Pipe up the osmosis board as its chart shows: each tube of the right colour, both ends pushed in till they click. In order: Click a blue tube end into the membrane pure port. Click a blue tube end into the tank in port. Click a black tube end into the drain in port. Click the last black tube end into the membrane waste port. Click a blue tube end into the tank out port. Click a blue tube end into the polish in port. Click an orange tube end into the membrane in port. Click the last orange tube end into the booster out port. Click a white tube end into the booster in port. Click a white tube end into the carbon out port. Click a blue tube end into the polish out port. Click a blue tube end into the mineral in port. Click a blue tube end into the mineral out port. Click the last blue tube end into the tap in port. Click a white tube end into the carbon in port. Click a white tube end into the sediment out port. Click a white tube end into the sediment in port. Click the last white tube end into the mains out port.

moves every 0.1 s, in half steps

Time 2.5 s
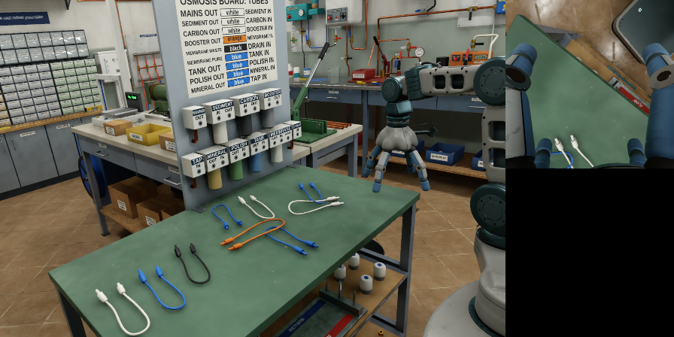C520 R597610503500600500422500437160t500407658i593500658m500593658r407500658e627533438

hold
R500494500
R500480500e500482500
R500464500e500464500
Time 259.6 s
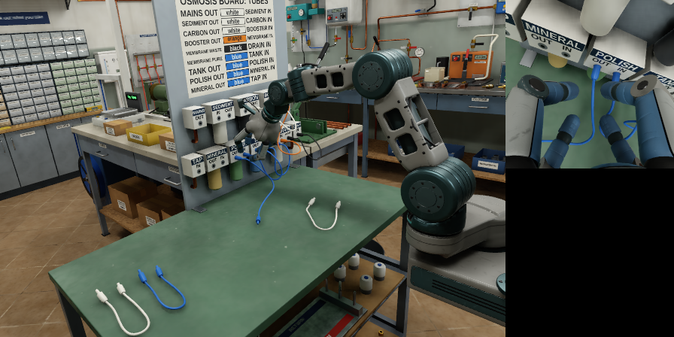C520 R492588535460576551588517544044t500468658i532500658m500532658r468500658e566527449

R505504468511456446500
R503510467506456447500
R503514469501454449500
R501518467497452450500
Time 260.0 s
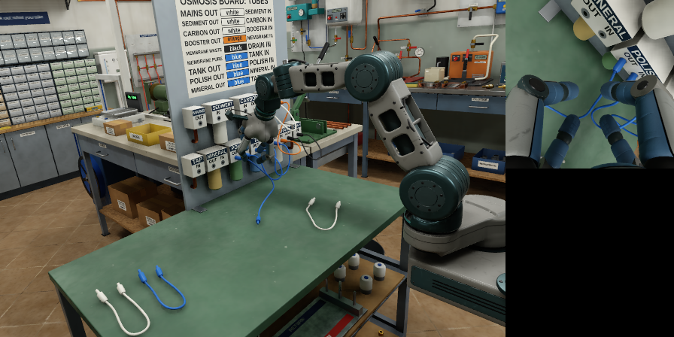C520 R493590528475586545569484570044t500468658i532500658m500532658r468500658e561528449

R501522467492450452500
R500524466487448455500
R500528466481448459500
R500532466477446464500
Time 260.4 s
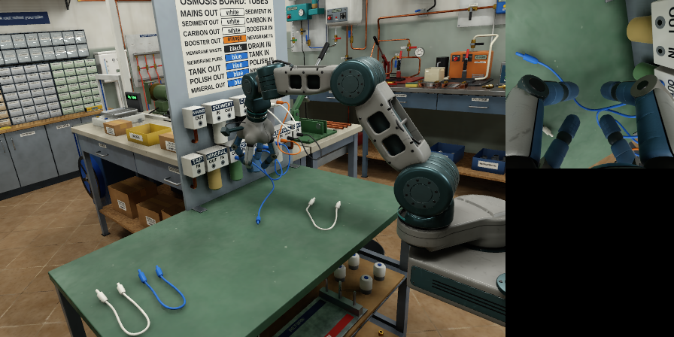C520 R494595520490595530531474592044t500468658i532500658m500532658r468500658e554530454

R501536467470446470500e473522539
R501536468466446477500e478526543
R499532472467454486500e490524541
R501526479472464494500e500516540
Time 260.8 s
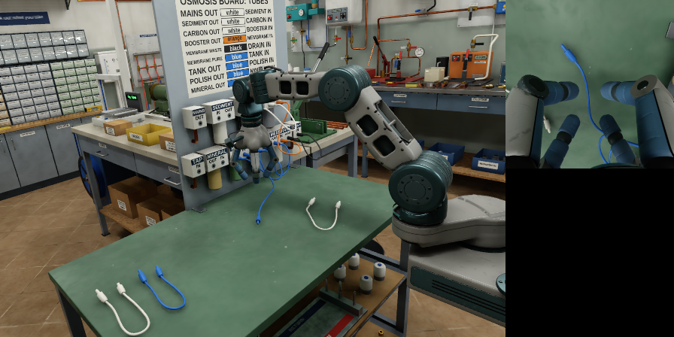C520 R494602513499600507491493599044t500468658i532500658m500532658r468500658e550535462

R501520485477474498500
R502518490481480500500
R501520492482482502500
R502522490480482503500
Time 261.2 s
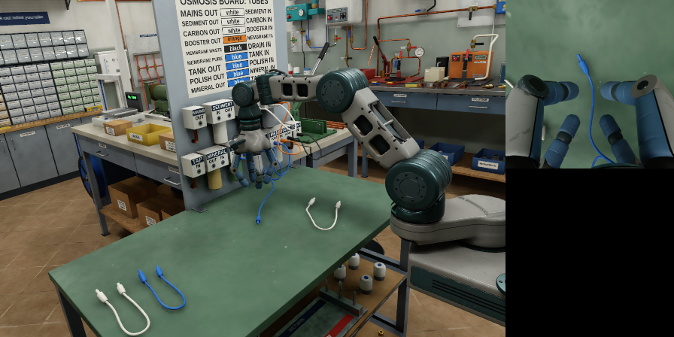C520 R494606509500600494473506596044t500468658i532500658m500532658r468500658e551537470

R503524491476482506500
R503526491476480508500
R505530487473478511500
R505534485469478514500
